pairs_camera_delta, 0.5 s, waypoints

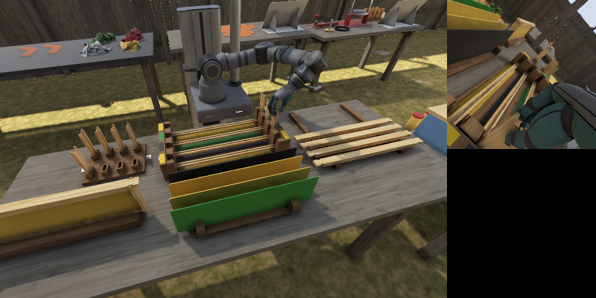R 208 -144 804, -10 76 65, -96 9 -27, 8, tips 12 29 106, 18 51 107, 3 50 107. Base. Camera 613, -3 -72 -69

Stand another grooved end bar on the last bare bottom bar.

position x=-53 y=-30 z=-47 grip=+14 thumb thumb_x=+1 thumb_y=-8 thumb_z=-1 index index_x=+0 index_y=+6 index_z=-1 middle middle_x=+0 middle_y=+7 middle_z=-1 | base forward=+0 left=+0 turn_left=+0.0
